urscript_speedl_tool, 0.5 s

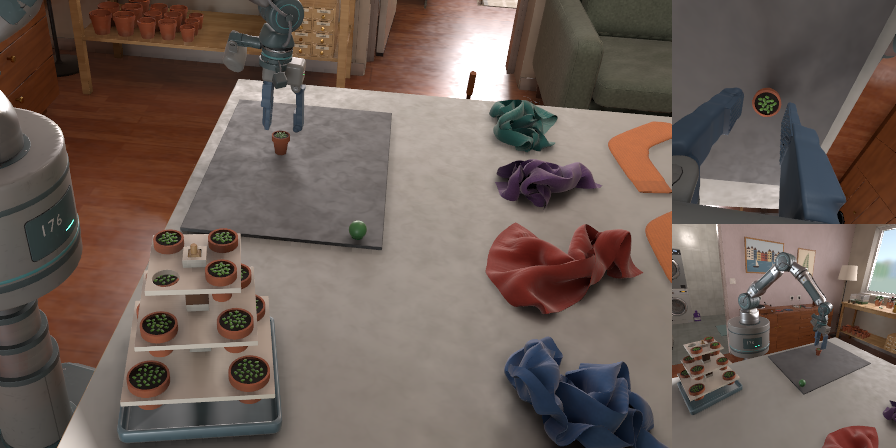R -101 749 1444, -8 100 0, -99 -8 11, 50. Base. Camera 1679, 3 57 82, 100 -5 0

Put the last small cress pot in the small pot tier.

speedl(in_tool([-0.002, -0.007, 0.049, 0.00, 0.00, 0.00]), a=5)
rq_move(114)
set_base([0.000, 0.000, 0.000])
